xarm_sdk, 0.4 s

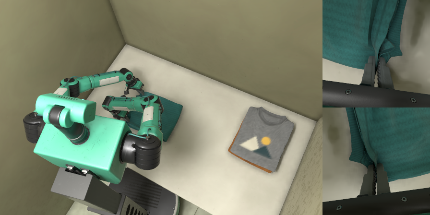R 412 100 19, -5 -35 -94, -17 -92 35, 4. L 620 63 20, -6 -34 -94, 16 92 -35, 6. Base. Camera -221 -542 1792, 39 23 -89, 26 -96 -13
right.set_servo_cartesian([412.0, 100.2, 18.6, 159.4, -0.5, -10.3])
right.set_gripper_position(30)
left.set_servo_cartesian([620.0, 62.8, 19.9, -159.6, 0.2, 169.9])
left.set_gripper_position(47)
base.move(0.0, 0.0, 0.0)

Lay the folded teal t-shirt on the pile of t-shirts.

right.set_servo_cartesian([410.9, 96.3, 33.5, 165.7, -0.3, -10.3])
right.set_gripper_position(0)
left.set_servo_cartesian([618.1, 59.9, 35.3, -165.9, 0.1, 170.0])
left.set_gripper_position(0)
base.move(0.2, 0.1, 0.0)
